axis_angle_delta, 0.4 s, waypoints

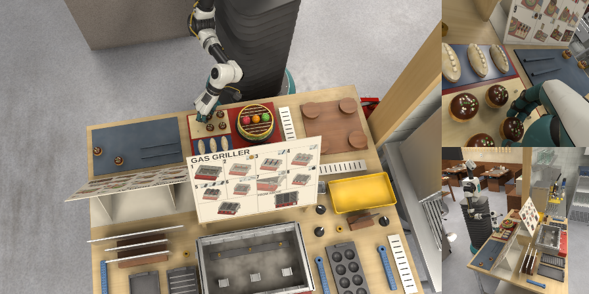R 384 -418 41, 0 0 -100, 38 -93 -1, 27, tips 13 25 124, 24 66 125, 6 67 125, -10 43 56, -22 42 51. Base. Camera 1090 -641 1538, -35 13 -93, 41 91 -2

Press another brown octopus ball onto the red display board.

position: 0.0 0.0 0.2; rotation: -0.86 -0.51 0.01 0.3; gripper: 3.2; thumb: 0.0 -0.3 0.0; index: 0.0 0.4 0.0; middle: 0.0 0.4 0.0; ring: 0.0 0.0 0.0; little: 0.0 0.0 0.0
base: 0.0 0.0 0.0
